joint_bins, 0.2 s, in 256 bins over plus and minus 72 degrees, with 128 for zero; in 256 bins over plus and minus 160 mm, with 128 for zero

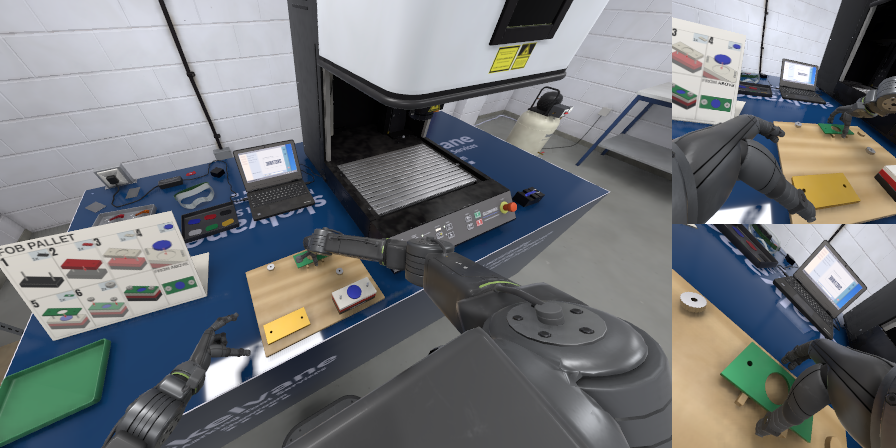R joints 44 28 -71 68 23 -46 56, 600 -166 32, 0 0 -100, 100 0 0, 74, tips 12 -4 104, 20 83 105, 6 82 105, -8 34 55, -18 33 50. L joints -10 47 -34 120 16 -23 82, 390 103 127, 11 -78 -61, -99 -14 0, 81, tips 13 11 103, 20 -89 104, 5 -89 105, -9 -34 56, -18 -32 50. Torso joints 913. Base. Head -26 47. Camera 125 -34 722, 61 -30 -73, -44 -90 0

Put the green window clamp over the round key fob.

128 128 128 128 128 128 128 233 128 128 128 128 128 128 128 128 128 128 128 128 128 128 128 128 128 128 128 128 128 128 255 128 128 128 128 128 128 128 128 128 128 128 128 128 128 128 128 128 128 128 128 128
